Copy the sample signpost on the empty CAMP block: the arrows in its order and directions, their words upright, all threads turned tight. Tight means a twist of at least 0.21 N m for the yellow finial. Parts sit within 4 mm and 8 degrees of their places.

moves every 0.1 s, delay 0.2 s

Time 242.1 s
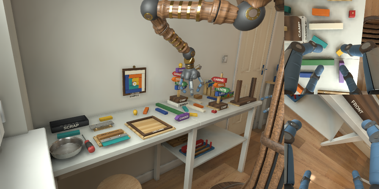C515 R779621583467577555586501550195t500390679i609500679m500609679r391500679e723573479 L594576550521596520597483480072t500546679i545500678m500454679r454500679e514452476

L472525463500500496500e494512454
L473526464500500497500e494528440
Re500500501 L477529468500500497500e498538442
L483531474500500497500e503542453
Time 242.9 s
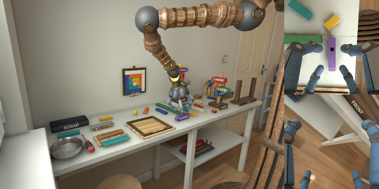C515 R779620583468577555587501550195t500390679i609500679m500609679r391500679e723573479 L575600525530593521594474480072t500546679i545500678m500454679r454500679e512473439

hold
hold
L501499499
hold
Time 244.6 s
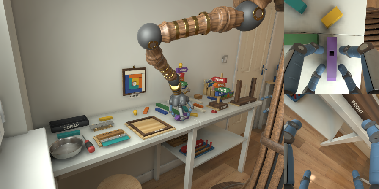C515 R779620583467577554587501550195t500390679i609500679m500609679r391500679e722573479 L577612526530593520595474481058t500539678i539500678m500462678r461500678e514487437

Lt500501501i502500501m500498501r498500501
Lr496500502
Lt500500501i502500502m500498502r498500502
Lt500496501i496500501m500504501r503500501
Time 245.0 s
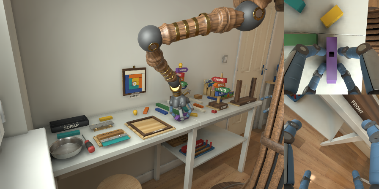C515 R779621583467577554587501550195t500390679i609500679m500609679r391500679e722573479 L577614526529593520595474481051t500536678i535500678m500466678r465500677e514488437

Lt500495500i495500500r504500500
Lt500495500i495500500m500505500r505500500
Lt500494500i494500500m500506500r505500500
Lt500495500i495500500m500506500r505500500
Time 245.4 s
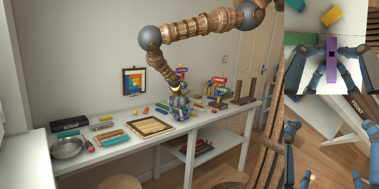C515 R779621583467577555587501550195t500390679i609500679m500609679r391500679e722573479 L577614526529593520595474481048t500534679i534500679m500467679r465500679e514488437

Lt500499500i494500500m500506500r505500500
Lt500497498i496500498m499504498r503500498
Lt500494497i492501496m499507496r507499496
Lt500491496i489502494m498511494r511498495
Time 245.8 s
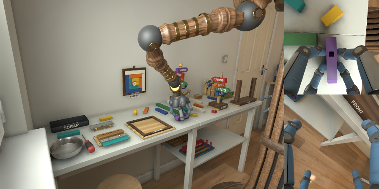C515 R779621583467577554587501550195t500390679i609500679m500609679r391500679e722573479 L577614526529593520595474481039t500530680i530499680m501471680r469501679e514488437

L501497500i490503495m498510495
L501488500i491504496
L502476500500501500500i491505496r507496497
L506463503501505500500m496509496e494470507
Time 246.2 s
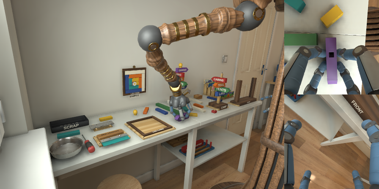C515 R779621583467577554587501550195t500390679i609500679m500609679r391500679e722573479 L577614526529593520595474481035t500528678i528498678m502474678r472502678e514488437

L512454507500510500500
L520456515500519500500i491506496r507495497
L527463522500526500500
L530467525499529500500
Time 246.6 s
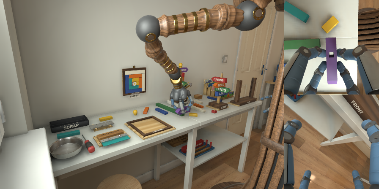C515 R779620583468577555587501550195t500390679i609500679m500609679r391500679e722573479 L579599527531593519593475474035t500528678i527498678m502474678r473502678e512476440

L531468525499529500500i491507496m495509496r507494497
Re500501500 L531468524500529499500e507481557
L531469524500530499500
L531469524500530500500
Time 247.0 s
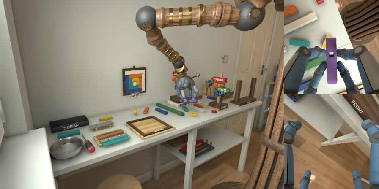C515 R779621583468577554587501550195t500390679i609500679m500609679r391500679e722573479 L593582538535594502571475434035t500528678i528498678m502474678r473502678e512461471

L531469524500529500500
L530470524500529500500i491508496m494509496r507493497e520492553
L531472524499529500500e523492554
L532473524500529500500e525495551
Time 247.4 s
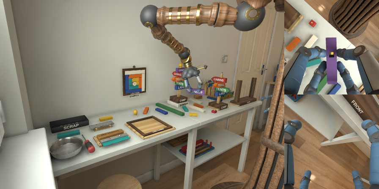C515 R779621583468577554587501550195t500390679i609500679m500609679r391500679e722573479 L604570547533594488540475412035t500528678i528498678m502474678r473502678e517458488

L531474524500529499500e528496549
L531475523500529500500
L531476524500529500500m493509496r507492496
L531478523500529500500
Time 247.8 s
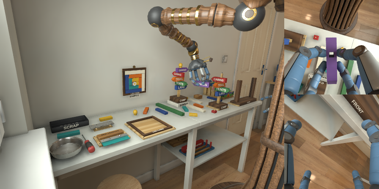C515 R779621583468577554587501550195t500390679i609500679m500609679r391500679e722573479 L617559558525593475498474403035t500528678i528498678m502474678r473502678e528454510

L531478523500529500500e541494544
L531479523500529500500e544492542
L531480522500529501500e544495538
L531482522501529500500e545497535
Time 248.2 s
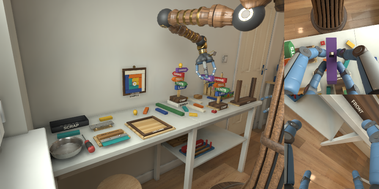C515 R779621583468577554587501550195t500390679i609500679m500609679r391500679e722573479 L630549568512593466456474414035t500528678i528498678m502474678r472501677e544453530

L531483522501529500500e545496531
L530484522501528500500e546496528
L530485521500529501500e547496525
L530485521500529501500e547496522
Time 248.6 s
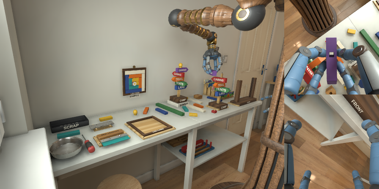C515 R779621583467577554587501550195t500390679i609500679m500609679r391500679e722573479 L644540579496593464423474442035t500528678i528498678m502474678r472501677e563450545

L530484521501529500500e546495519
L529484521501529500500e543495515
L530485521501529500500e544494513
L531489523501526500500e546496512
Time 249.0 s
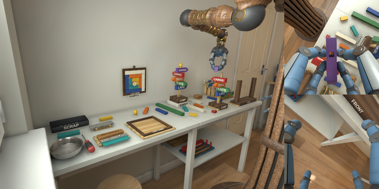C515 R780621583467577554587501550195t500390679i609500679m500609679r391500679e722573479 L657534589481593469405474481035t500528678i528498678m502474678r472501677e584448555

L531493524501522500500
L526500519501514500500
L518504513
L507504506
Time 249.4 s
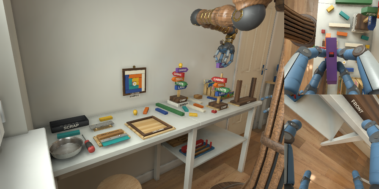C515 R780621583467577554587501550195t500390679i609500679m500609679r391500679e722573479 L672529601470593479406474521035t500528678i528498678m502474678r472501677e607448561

hold
L499499498501500500500
hold
L500500497
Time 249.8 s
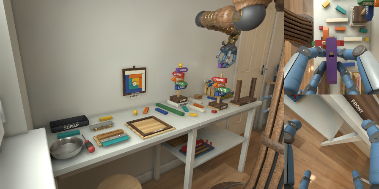C515 R779621583467577554587501550195t500390679i609500679m500609679r391500679e722573478 L675531604469593480406474523035t500528678i528498678m502474678r472501677e610449562

L497503491501501499500
L495507483e487500498
L493510478501501499500e486500498
L493511477
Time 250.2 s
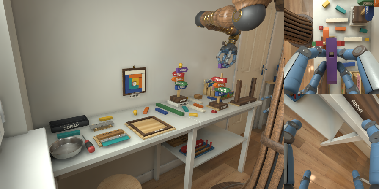C515 R780621583467577554587501550195t500390679i609500679m500609679r391500679e722573479 L675531603469593481406474524035t500528678i528498678m502474678r472501677e608449562

L495510483500501500500
L497509491500501500500
L499509496
L500509498
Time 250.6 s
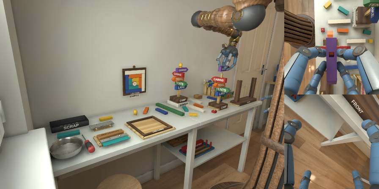C515 R779621583467577554587501550195t500390679i609500679m500609679r391500679e722573479 L672537594469594483407474525035t500528678i528498678m502474678r472501677e602450561

L500509498t501493497m492509496
L500510498
L499514498e502507501
L499518499e503507501
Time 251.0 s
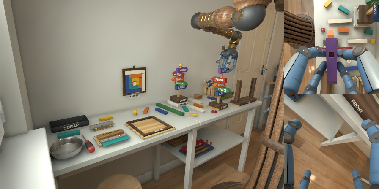C515 R780621583467577554587501550195t500390679i609500679m500609679r391500679e722573479 L672541594469594483407474525035t500528678i528498678m502474678r472501677e602452561

L500516499e503509501
L500511499
hold
L499500498
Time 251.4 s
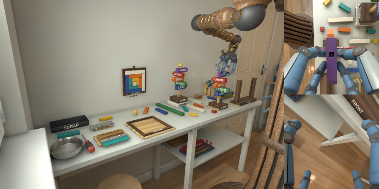C515 R779621583467577554587501550195t500390679i609500679m500609679r391500679e722573479 L672548594469594483407474525035t500528678i528498678m502474678r472501677e603456561

hold
hold
hold
hold
